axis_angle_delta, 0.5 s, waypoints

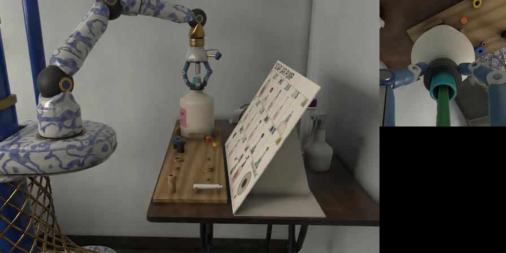R 510 294 221, 0 1 -100, -82 -58 0, 52, tips 0 -33 145, 28 18 146, -32 16 146. Base. Camera 545 -1135 476, -5 96 -29, 100 4 -1

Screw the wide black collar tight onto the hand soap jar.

position: 0.1 -0.2 0.2; rotation: -0.05 -0.07 1.00 5.5; gripper: 5.1; thumb: 0.0 -0.1 0.0; index: 0.1 0.0 0.0; middle: -0.1 0.0 0.0
base: 0.0 0.0 0.0
